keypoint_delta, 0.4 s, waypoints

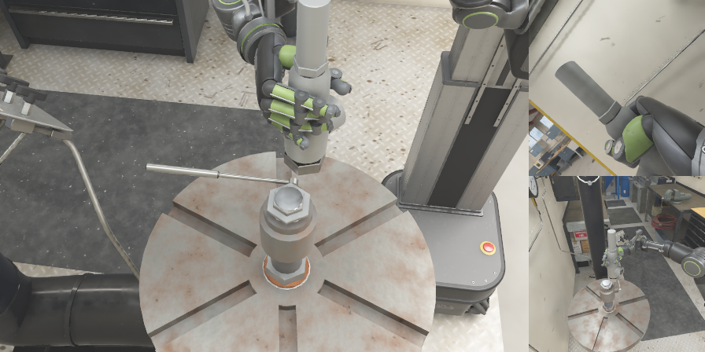R 67 455 415, 88 0 -48, -48 0 -88, 22, tips 15 26 111, 24 73 114, 7 56 113, -11 63 110, -28 89 95. Camera 868, -2 83 56, 100 2 0

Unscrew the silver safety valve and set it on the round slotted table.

R548513578487504473499504502t506531489i500486498m499499500r500498500l500503499
